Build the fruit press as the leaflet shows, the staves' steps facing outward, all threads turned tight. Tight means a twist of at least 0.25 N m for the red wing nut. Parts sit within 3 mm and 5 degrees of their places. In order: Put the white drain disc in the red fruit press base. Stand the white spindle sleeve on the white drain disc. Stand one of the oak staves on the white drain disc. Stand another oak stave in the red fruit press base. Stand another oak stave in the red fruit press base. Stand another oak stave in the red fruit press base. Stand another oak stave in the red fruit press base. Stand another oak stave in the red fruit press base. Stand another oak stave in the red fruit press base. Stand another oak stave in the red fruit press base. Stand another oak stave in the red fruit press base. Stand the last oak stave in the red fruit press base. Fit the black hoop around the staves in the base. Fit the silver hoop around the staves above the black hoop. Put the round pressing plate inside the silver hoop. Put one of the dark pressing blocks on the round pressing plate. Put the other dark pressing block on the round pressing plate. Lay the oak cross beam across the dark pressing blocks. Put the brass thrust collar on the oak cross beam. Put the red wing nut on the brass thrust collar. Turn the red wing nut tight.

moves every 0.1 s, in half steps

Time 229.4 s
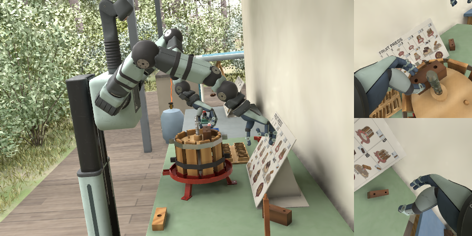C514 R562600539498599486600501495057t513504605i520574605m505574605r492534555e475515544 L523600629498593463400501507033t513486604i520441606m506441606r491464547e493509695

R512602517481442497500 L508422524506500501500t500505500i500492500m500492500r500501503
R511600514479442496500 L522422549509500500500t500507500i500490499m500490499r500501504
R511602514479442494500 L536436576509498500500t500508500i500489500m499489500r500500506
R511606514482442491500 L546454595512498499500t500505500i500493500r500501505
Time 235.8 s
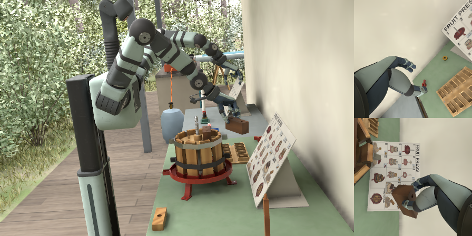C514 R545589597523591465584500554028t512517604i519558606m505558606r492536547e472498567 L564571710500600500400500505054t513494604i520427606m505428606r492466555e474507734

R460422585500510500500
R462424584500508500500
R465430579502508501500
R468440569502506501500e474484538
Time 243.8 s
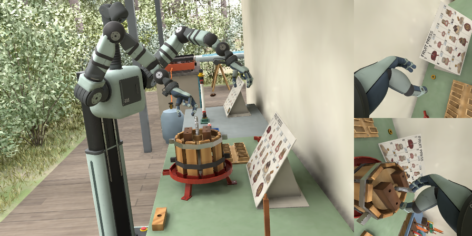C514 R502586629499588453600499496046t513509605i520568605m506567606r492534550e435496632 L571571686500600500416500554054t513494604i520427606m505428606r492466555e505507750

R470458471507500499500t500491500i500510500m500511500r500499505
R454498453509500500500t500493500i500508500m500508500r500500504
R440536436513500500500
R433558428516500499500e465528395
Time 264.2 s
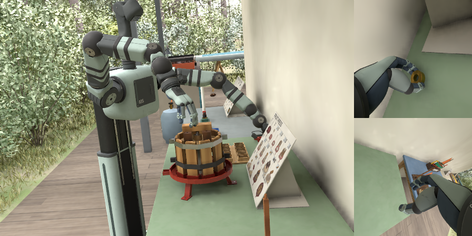C514 R503573534500600500557500418052t513506604i520572605m506572605r492534555e427504581 L611665679500600499416501554029t513484604i521442605m505442605r492466552e545568719

L499458502t501479495m500511496r500500498
L497424501501502498500i498510497m500511496r500500498e504440527
L493398501501506498500t501482495i498509497m500510496r500500498
L483382498500510500500t501480495i498510497m500511496r500499498
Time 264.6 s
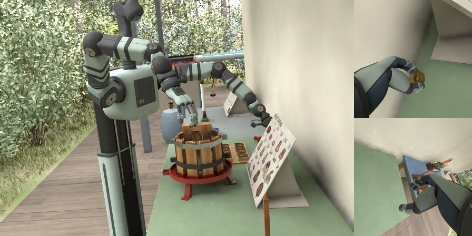C514 R503573534500600500557500418052t513506604i520572605m506572605r492534555e426504581 L610647679501600499418502557029t513484604i520443605m505442605r492466550e546556725

L470380494500514500500r500499498
L449388490502516501500t502479495i499509498r500499498
L428400486501516503500
L407420480501516503500
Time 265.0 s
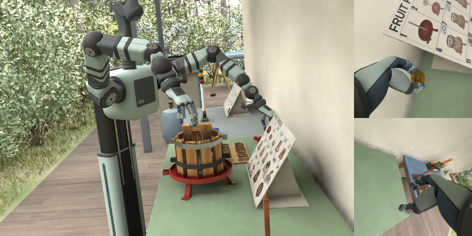C514 R503573534500600500557500418052t513506604i520572605m506572605r492534555e427504581 L598624677501600499425501566029t513484604i521443605m506442605r492465547e542535734

L391438477500518500500r500499499
L384448473500520500500
L385448471502520501500e474460525
L387448466502520501500e476462512
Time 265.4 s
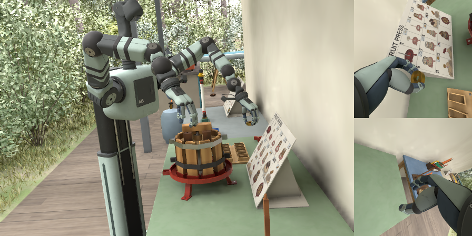C514 R503573534500600500557500418052t513506604i520572605m506572605r492534555e427504581 L576614671501600499434501575029t513484604i521443605m506442605r492464547e535524741

L388448460499520502500
L392448452499520502500
L395446447500520500500
L398446440500520500500
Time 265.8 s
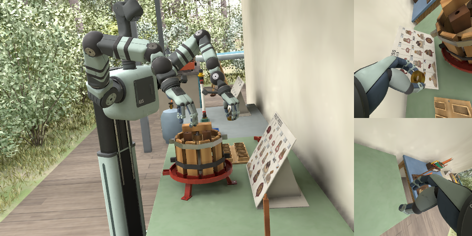C514 R503573534500600500557500418052t513506604i520572605m506572605r492534555e427504581 L550602660501600499447501585029t513484604i521443605m506442605r492464547e529514739

L403446434502520501500
L409448427502520501500
L412448422499518502500
L415448419499516502500
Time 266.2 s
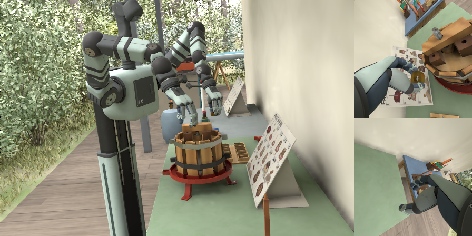C514 R503573534500600500557500418052t513506604i520572605m506572605r492534555e427504581 L531591643501600500459500591029t513484604i521443605m506442605r492464547e522503726

L418450418500516500500e465470431
L423454421500514500500
L430460429497510501500
L446476446497508501500
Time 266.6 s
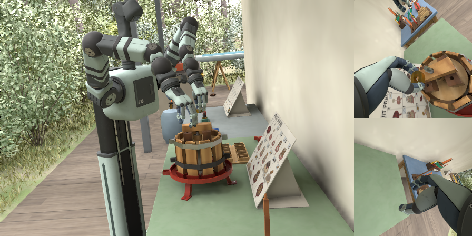C514 R503573534500600500557500418052t513506604i520572605m506572605r492534555e427504581 L515582627501600500468500595029t513484604i521443605m506442605r492464547e514497711

L462492463
L480504481500502500500
L493510496
hold
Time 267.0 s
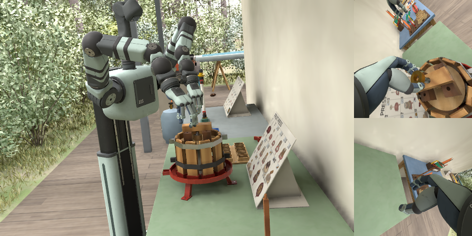C514 R503573534500600500557500418052t513506604i520572605m506572605r492534555e427504581 L511584623501600500469500595029t513484604i521443605m506442605r492464547e511497705

hold
L498498504
hold
hold
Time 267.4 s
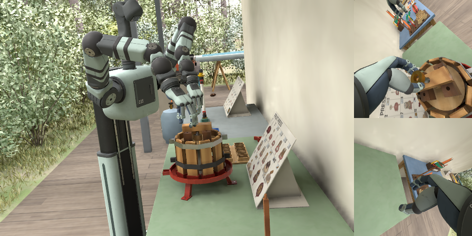C514 R503573534500600500557500418052t513506604i520572605m506572605r492534555e427504581 L511584623501600500469500595029t513484604i521443605m506442605r492464547e511497705

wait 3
L500498504
L502498505
hold
hold
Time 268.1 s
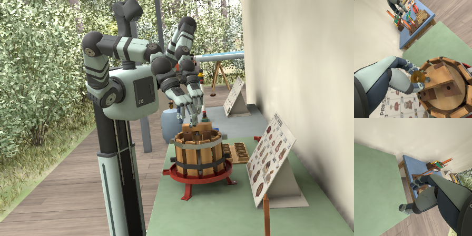C514 R503573534500600500557500418052t513506604i520572605m506572605r492534555e427504581 L512584623501600500469500595029t513484604i521443605m506442605r492464547e512497705

L498500504
hold
L497500501
L499504497499500502500
L499508497
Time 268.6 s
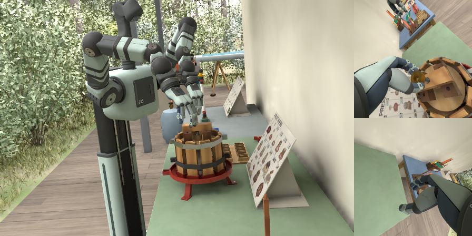C514 R503573534500600500557500418052t513506604i520572605m506572605r492534555e427504581 L512585622500600500469500595029t513484604i521443605m506442605r492464547e512497705

L500510500
L499510502
L498512504498500499500
L498520504
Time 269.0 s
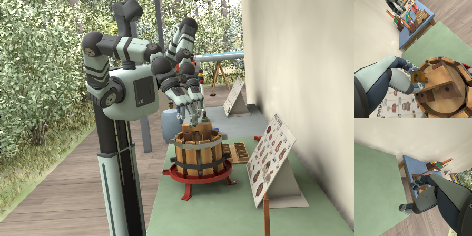C514 R503573534500600500557500418052t513506604i520572605m506572605r492534555e427504581 L511588622500600499469501595029t513484604i521443605m506442605r492464547e513498703

L500530504
L500534504
L498530504
L498520504
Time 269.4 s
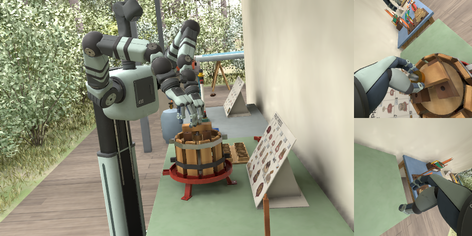C514 R503573534500600500557500418052t513506604i520572605m506572605r492534555e427504581 L512595622500600499469501595029t513484604i521443605m506442605r492464547e515501699

L499508502
hold
L500502504
Lt503479495m499511496
Lt502489498i499505499m500506498
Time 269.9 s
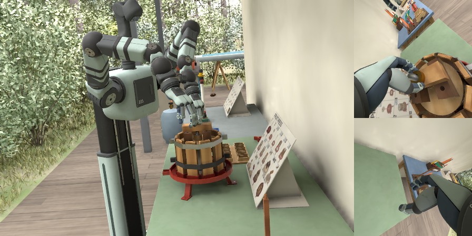C514 R503573534500600500557500418052t513506604i520572605m506572605r492534555e427504581 L512595622500600499470501595029t513484604i521443605m505442605r492464547e515501699

L498500504t499500500i500501500m501500500
Lt500501500i500499500m500499500
Lm500499500
L500490504t500500499i500499500m500499500
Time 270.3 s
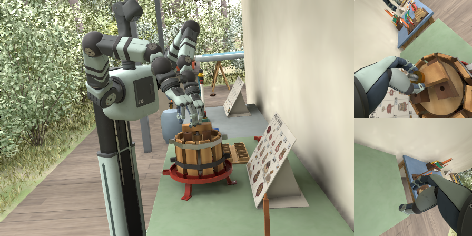C514 R503573534500600500557500418052t513506604i520572605m506572605r492534555e427504581 L511595622500600499469501595032t513486605i521442605m506441605r492464547e515501699

L501470503t500501500i500499500m500498500
L504452509500496500500t500504500i500494500m500495500
L512440521500490500500t500507500i500490500m500491500r500501504
L526454542500486500500t500508500i499489500m500490500r500502505
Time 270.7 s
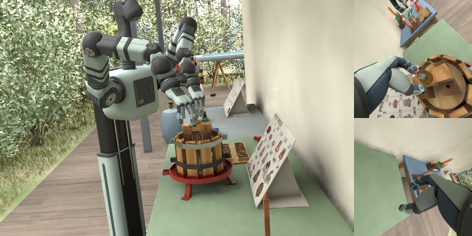C514 R503573534500600500557500418052t513506604i520572605m506572605r492534555e427504581 L513585625500600499465501594045t513491604i521434606m506433605r492465549e512497705

L544484564500480500500t500504500r500502506
L557516582500476500500r500501505e526508560
L563536592500472500500e534516557
L566544596500466500500r500500502e531520554
